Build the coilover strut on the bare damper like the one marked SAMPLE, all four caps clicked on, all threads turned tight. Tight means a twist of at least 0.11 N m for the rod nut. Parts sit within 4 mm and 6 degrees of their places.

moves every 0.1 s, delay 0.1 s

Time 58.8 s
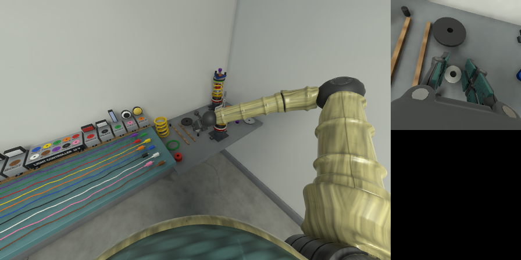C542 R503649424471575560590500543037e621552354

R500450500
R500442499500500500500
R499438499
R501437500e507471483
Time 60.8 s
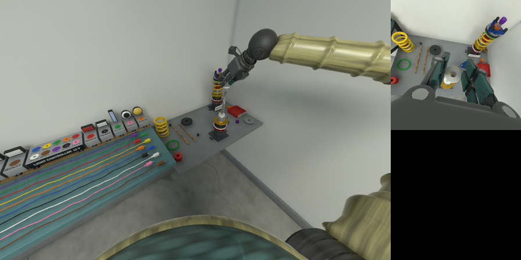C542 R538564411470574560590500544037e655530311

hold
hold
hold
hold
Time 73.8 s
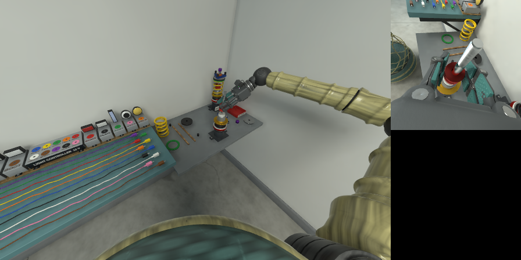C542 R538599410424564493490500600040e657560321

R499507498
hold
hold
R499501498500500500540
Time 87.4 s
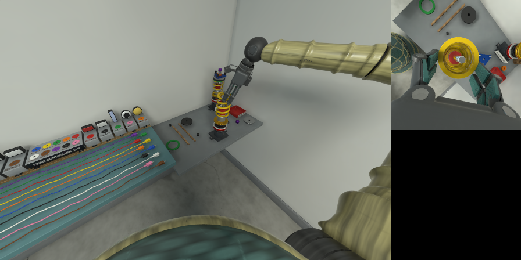C542 R544586408472595513541500591078e648529319

R499518499
R500507499
hold
hold
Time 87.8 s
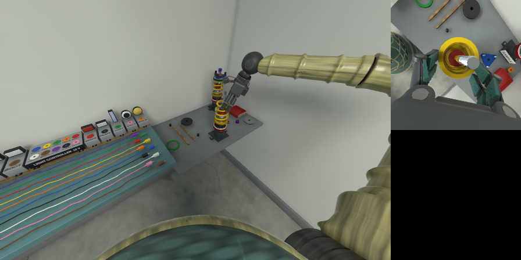C542 R544596408472595513541500591078e649532321

hold
R499500499500500500522
hold
hold
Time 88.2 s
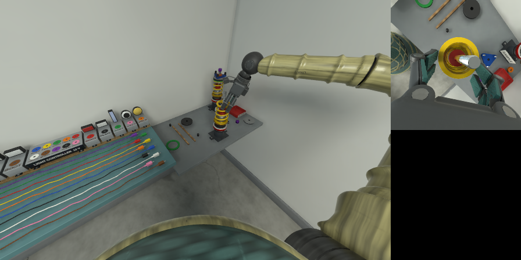C542 R544596408472595513541500591091e649532321

hold
R500493500
R500479500
R499466499
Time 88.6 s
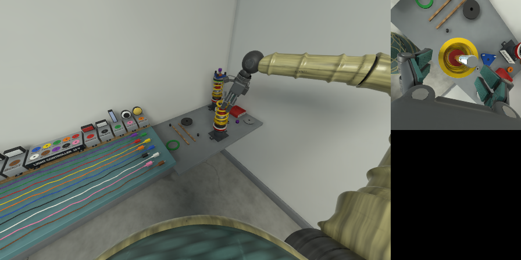C542 R544594408472595513541500591101e649532320

R499459499
R497459500500501500500
R495462502500502500500
R489475504499506499500
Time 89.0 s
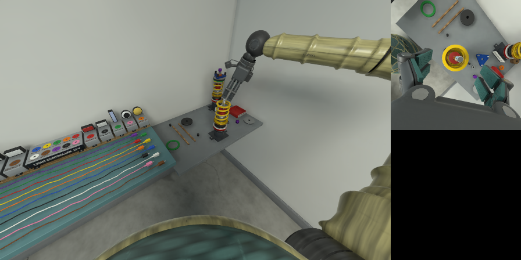C542 R544578408472595513542500591101e648527319

R479495507499512498500
R468514512499517497500
R459527515498522496500
R454533514497526497500
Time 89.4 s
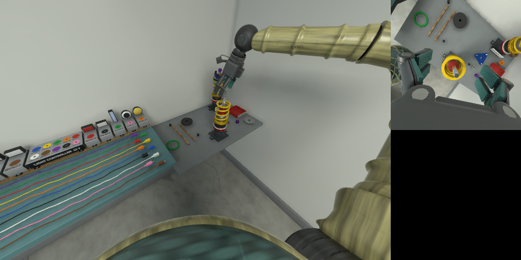C542 R535575411477596516557500582101e639519324

R451534511497528497500
R451534505497528497500
R452533500497526498500
R458529497497522499500
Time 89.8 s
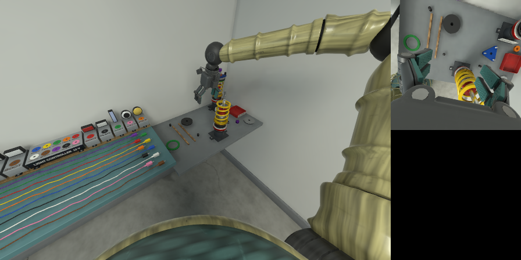C542 R515590416489598517585500553101e615508337

R469521495498517499500
R478514495499512500500
R485510495499508500500
R483513494498510500500
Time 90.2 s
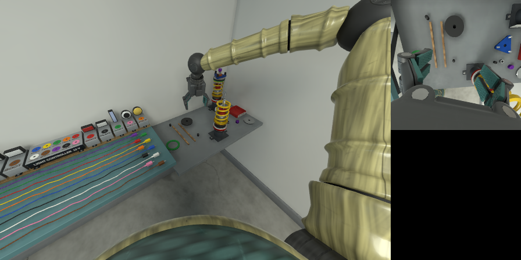C542 R499600414496599515597500526101e598504344

R474518490498515500500
R465525484497520500500
R459531477496525501500
R459534472495527501500
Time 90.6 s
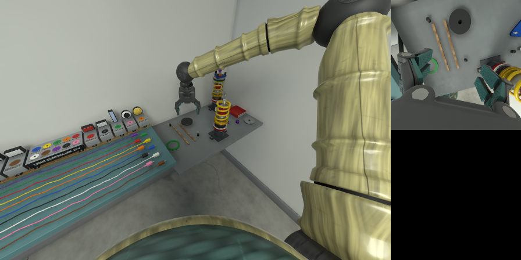C542 R487610408500599511600500500101e585503348

R462535467495527501500
R466534465495526502500
R469532464496525503500
R475530470497521502500
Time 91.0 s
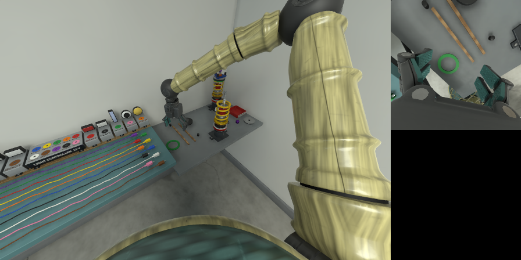C542 R473623396502600504593500464101e564502352

R484528481498513502500
R492524490498507502500
R497519496
R499512499500500500500
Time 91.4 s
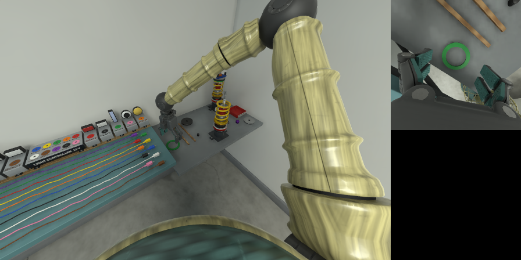C542 R464637386500600500582500443101e553504354

R500505500
hold
hold
hold
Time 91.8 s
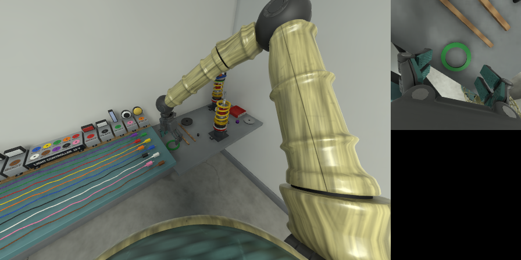C542 R464639386500600500583500444101e552506355

hold
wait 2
R500500501
hold
hold
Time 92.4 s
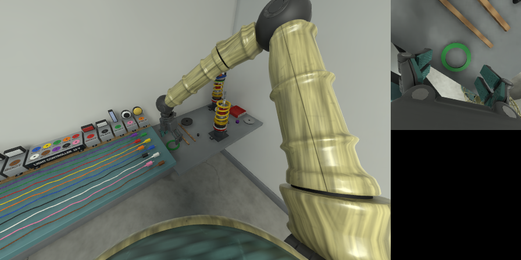C542 R465639387500600500583500444101e552506355

hold
R500511500
R500522500
R500528500
R499526500
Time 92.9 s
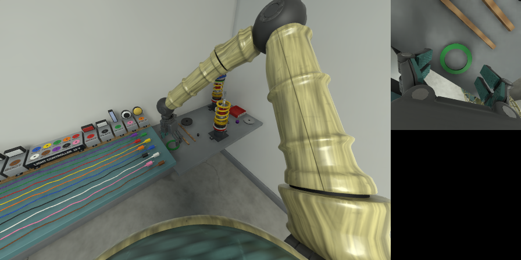C542 R465644387500600500582500443101e551509356

R500519499
R500512500
R500505500
hold
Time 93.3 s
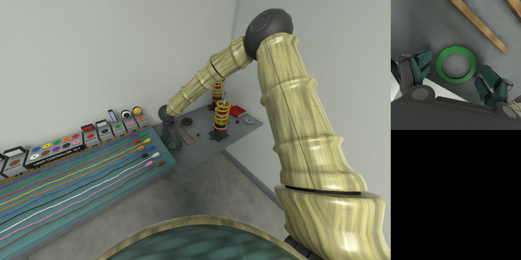C542 R465653387500600500583500444101e548513359

hold
R500500500500500500472
R500500500
hold
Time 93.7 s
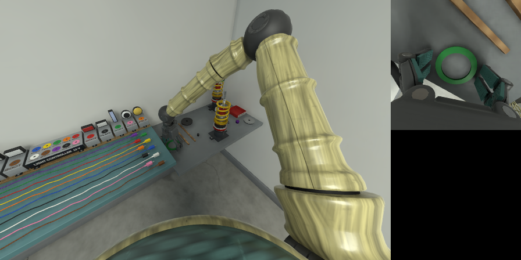C542 R465653387500600500583500444094e547513359

hold
hold
hold
R500497500
R501485500
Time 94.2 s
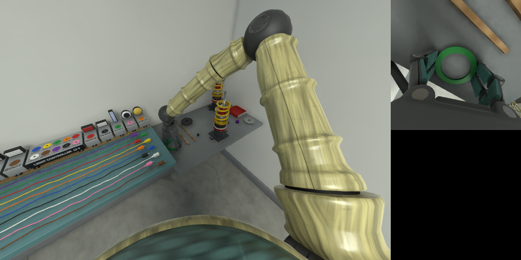C542 R465653387500600500583500444084e547513359

R503471501
R509457503
R516449504
R522445507
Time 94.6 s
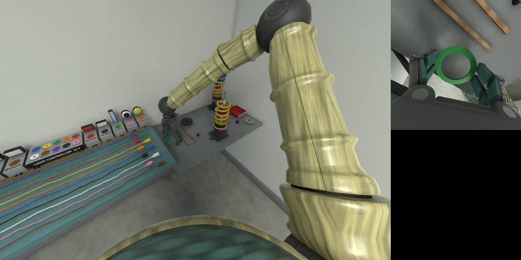C542 R468639388500600500583500444084e554507355

R526444508
R527445508
R528445509
R531446510
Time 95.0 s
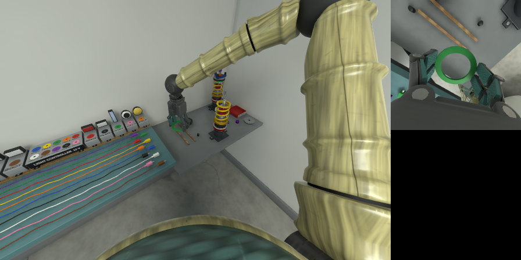C542 R477617391499600500583501444084e571497347

R534448511
R536451511
R536455511
R529466510
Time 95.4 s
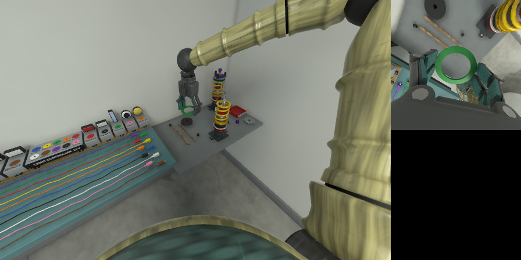C542 R494592396499600500583501444084e587492337

R522477508
R519483507
R521481507500501499500
R532475509
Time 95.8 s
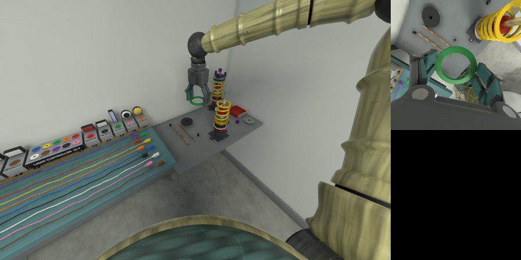C542 R503582399500600500583500444084e597490332

R543471513
R551472516
R553479517
R549488515
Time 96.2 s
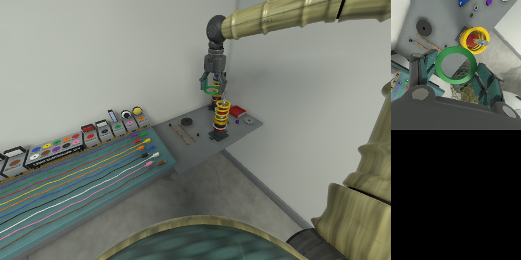C542 R524570405499600500583501443084e609491326

R541498512
R524512508
R509526504
R500537501
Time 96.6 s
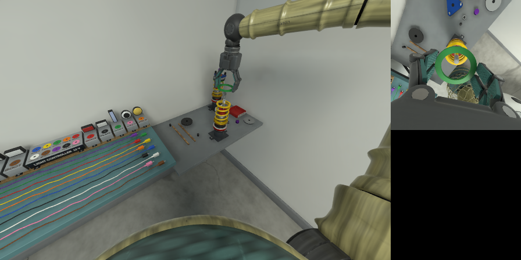C542 R538572410499600500582500443084e619495322

R499540500
R500531500
R500519499
R499508499
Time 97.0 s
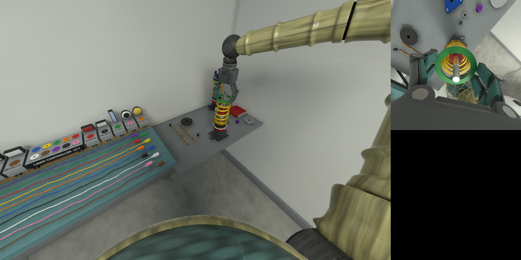C542 R539587410500600500582500443084e619499326

R499502499
hold
hold
R500505500
